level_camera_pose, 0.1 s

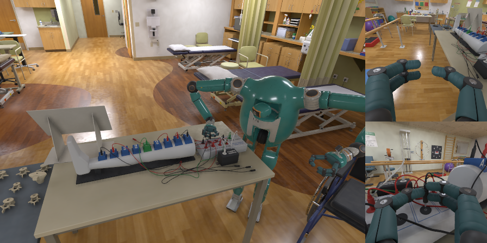R 206 800 1229, -12 -4 -99, -99 -6 12, 2, tips 0 -11 129, 12 8 130, -12 9 131. L 623 659 751, -93 28 -25, -26 1 97, 19, tips 0 19 130, 12 -17 130, -12 -17 130. Base. Camera 912, 1 49 87, 100 -2 0
R552700557488496401401494512002t500500500i500500500m500500500 L656665438407528475474501597019t500500500i500500500m500500500 B500500500

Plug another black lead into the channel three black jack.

R551700557489495401401494512000t500517488i500486491m500485491 L656665438407528475474501596019
